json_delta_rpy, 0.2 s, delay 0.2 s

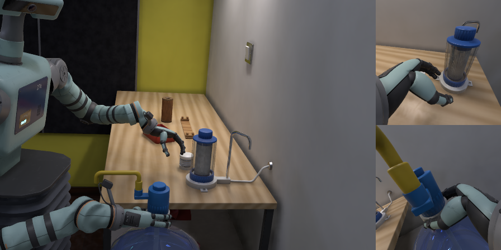R 497 -106 56, 38 86 -34, 91 -41 0, 58, tips 13 6 105, 18 77 106, 3 77 106. L 506 256 100, 46 -53 -71, -73 -69 5, 54, tips 12 -6 104, 18 -73 105, 3 -73 105. Base. Camera 619 -1088 640, -5 95 -31, 99 8 7

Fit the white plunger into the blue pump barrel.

{"right": {"grip": 0.54}, "left": {"position": {"x": 9.3, "y": 38.4, "z": -7.1}, "rotation": {"roll": 3.8, "pitch": 2.9, "yaw": 2.5}, "grip": 0.79, "thumb": {"thumb_x": 0.0, "thumb_y": 2.0, "thumb_z": 0.0}, "index": {"index_x": 0.0, "index_y": -1.1, "index_z": 0.0}, "middle": {"middle_x": 0.0, "middle_y": -1.0, "middle_z": 0.0}}}
